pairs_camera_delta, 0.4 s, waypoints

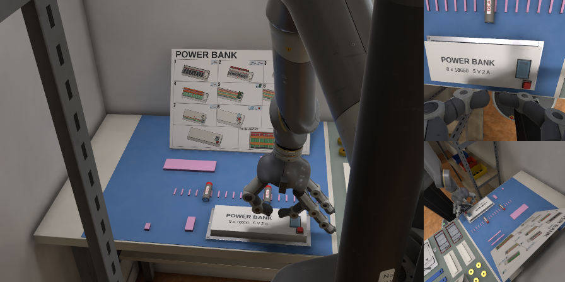R 145 168 1110, -6 81 59, 99 14 -9, 11, tips 0 -19 158, 30 124 157, 0 16 160, -30 123 159. Base. Camera 860, -5 -82 -57

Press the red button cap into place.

position x=+1 y=+1 z=+1 rotation rx=-0.1 ry=+0.0 rz=+0.0 grip=+17 thumb thumb_x=+0 thumb_y=-12 thumb_z=+1 index index_x=+0 index_y=+0 index_z=+0 middle middle_x=+0 middle_y=+13 middle_z=+0 ring ring_x=+0 ring_y=+2 ring_z=-2 | base forward=+0 left=+0 turn_left=+0.0
